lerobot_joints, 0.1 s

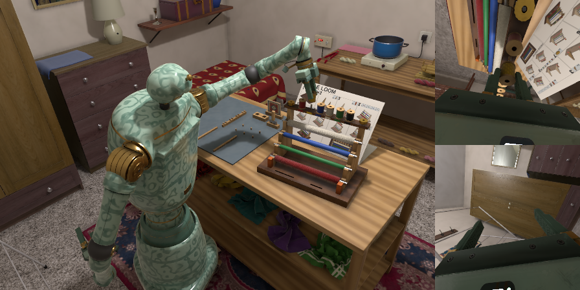R joints 2 35 -107 49 -83 107 -147, -229 -271 667, -79 45 41, -14 52 -85, 110. L joints 111 63 -62 83 137 -135 58, 559 439 1126, 34 -7 -94, 21 98 0, 30. Torso joints 230. Base. Camera 798 -874 1767, -40 73 -56, 90 44 -7
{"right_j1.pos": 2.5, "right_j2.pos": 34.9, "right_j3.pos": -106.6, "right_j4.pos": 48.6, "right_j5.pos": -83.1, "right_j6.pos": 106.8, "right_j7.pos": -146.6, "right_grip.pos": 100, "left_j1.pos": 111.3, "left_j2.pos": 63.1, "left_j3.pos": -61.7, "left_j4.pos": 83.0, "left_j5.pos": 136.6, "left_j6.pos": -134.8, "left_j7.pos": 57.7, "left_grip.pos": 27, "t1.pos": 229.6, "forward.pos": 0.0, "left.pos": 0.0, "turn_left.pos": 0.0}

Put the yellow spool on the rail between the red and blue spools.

{"right_j1.pos": 2.5, "right_j2.pos": 34.9, "right_j3.pos": -106.6, "right_j4.pos": 48.6, "right_j5.pos": -83.1, "right_j6.pos": 106.8, "right_j7.pos": -146.5, "right_grip.pos": 100, "left_j1.pos": 110.2, "left_j2.pos": 63.7, "left_j3.pos": -61.3, "left_j4.pos": 83.7, "left_j5.pos": 135.8, "left_j6.pos": -133.7, "left_j7.pos": 57.0, "left_grip.pos": 0, "t1.pos": 229.6, "forward.pos": 0.0, "left.pos": 0.0, "turn_left.pos": 0.0}
